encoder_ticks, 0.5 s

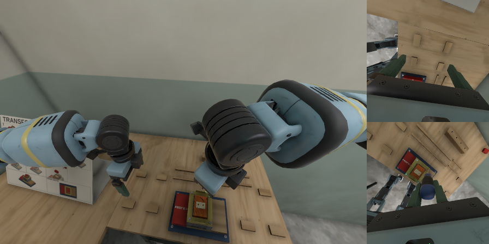R joints 121 26 -84 130 92 -99 -121, 354 -82 237, 18 -7 -98, 68 -72 18, 29. L joints 110 44 -93 118 85 -87 -24, 426 175 131, 0 0 -100, 99 -15 0, 106. Torso joints 440. Head 0 38. Camera 182 0 564, 79 0 -62, 0 -100 0
3422,2348,1091,3524,3095,923,673,29,3297,2547,993,3392,3020,1059,1770,106,440,2048,2481

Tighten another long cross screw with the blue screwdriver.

3401,2392,1107,3427,3164,944,544,0,3298,2547,993,3393,3020,1058,1771,106,439,2048,2482
